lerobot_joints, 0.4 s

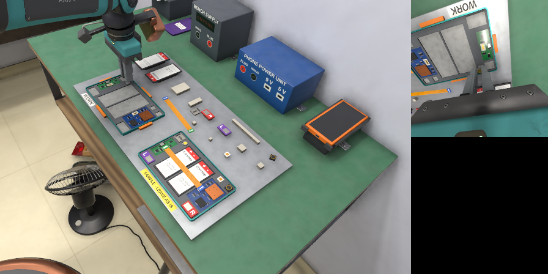R joints -49 8 102 0 71 33, 496 494 40, 0 -1 -100, -27 96 -1, 11. Camera 409 -185 561, 30 59 -75, 93 -37 8
{"j1.pos": -48.7, "j2.pos": 7.5, "j3.pos": 101.6, "j4.pos": -0.2, "j5.pos": 71.0, "j6.pos": 33.1, "grip.pos": 10}

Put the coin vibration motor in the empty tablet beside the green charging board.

{"j1.pos": -48.7, "j2.pos": 7.9, "j3.pos": 101.7, "j4.pos": 0.1, "j5.pos": 70.3, "j6.pos": 32.1, "grip.pos": 9}
